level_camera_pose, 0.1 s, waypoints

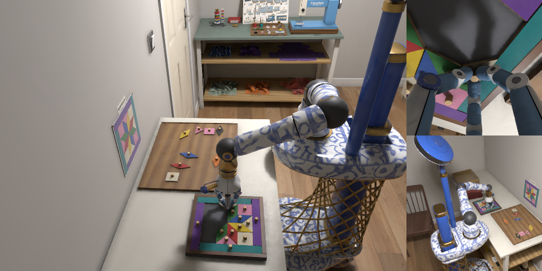R 49 883 793, 0 100 0, 7 0 100, 7, tips 0 -11 146, 10 6 146, -10 6 146. Base. Camera 1717, -3 59 81, 100 5 0
R512721448500600500507500600007t500500500i500500500m500500500 B500500500

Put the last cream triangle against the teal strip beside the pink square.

R512721448500600500507500600000t500506498i492495496m507495496
